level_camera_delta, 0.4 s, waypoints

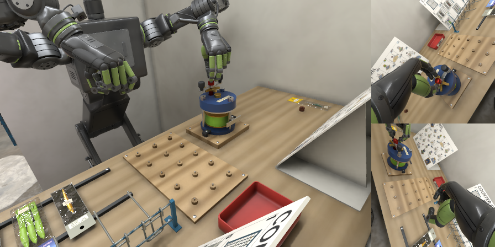R -173 175 455, 0 100 1, 99 0 -15, 13, tips 18 27 106, 18 67 108, 6 43 74, -10 40 66, -22 39 60. L 71 214 680, 0 100 1, -27 -1 96, 19, tips 16 -30 124, 24 -64 125, 7 -64 125, -10 -40 65, -21 -39 58. Base. Camera 408, -3 49 87, 100 7 0

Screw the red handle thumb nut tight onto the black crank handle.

R500500500500500500501t500499500i500501500m500500500r500500500l500500499 L498502499499408500499t500500500i500500500m500500500r500500501l500500501 B500500500
